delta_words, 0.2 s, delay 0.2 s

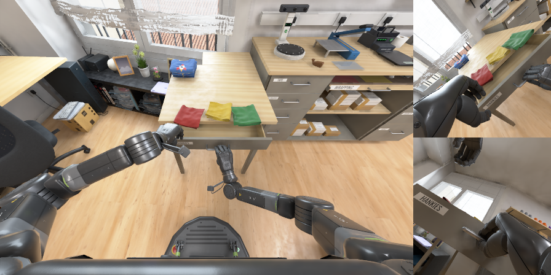R 53 635 406, -24 33 91, -9 -94 32, 0, tips 16 40 123, 21 50 124, 5 44 122, -12 47 122, -28 48 109. L -118 475 334, 4 98 20, -21 21 -96, 33, tips 15 -23 125, 21 -71 126, 4 -71 126, -12 -71 122, -27 -73 109. Base. Head 0 49. Camera 1338, 0 80 60, 100 0 0

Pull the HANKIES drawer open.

R left 1 up 3 near 58 tipaway 0t503531485i499484492m500499499r500500500l501499500 L right 0 open 1t500500500i500500500m500500500r500501500l500500500 B500500500
